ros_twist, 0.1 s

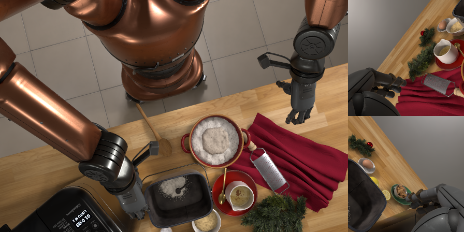R 539 -139 1205, 0 0 -100, 100 0 0, 81, tips 13 -10 103, 18 89 104, 3 90 105, -11 90 102. L 427 267 1189, 0 0 -100, -100 0 0, 81, tips 13 10 103, 18 -89 104, 3 -89 105, -11 -90 102. Camera 420 -19 1866, -5 1 -100, 26 96 0

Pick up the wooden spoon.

right_twist: {linear: {x: 0.000, y: 0.000, z: 0.000}, angular: {x: 0.00, y: 0.00, z: 0.00}}
right_gripper: {position: 0.071}
right_thumb: {thumb_x: 0.222, thumb_y: 0.228, thumb_z: -0.059}
right_index: {index_x: 0.015, index_y: 0.093, index_z: -0.056}
right_middle: {middle_x: 0.000, middle_y: 0.101, middle_z: -0.030}
right_ring: {ring_x: -0.005, ring_y: 0.055, ring_z: -0.020}
left_twist: {linear: {x: 0.000, y: 0.000, z: 0.000}, angular: {x: 0.00, y: 0.00, z: 0.00}}
left_gripper: {position: 0.081}
left_thumb: {thumb_x: 0.000, thumb_y: 0.000, thumb_z: 0.000}
left_index: {index_x: 0.000, index_y: 0.000, index_z: 0.000}
left_middle: {middle_x: 0.000, middle_y: 0.000, middle_z: 0.000}
left_ring: {ring_x: 0.000, ring_y: 0.000, ring_z: 0.000}
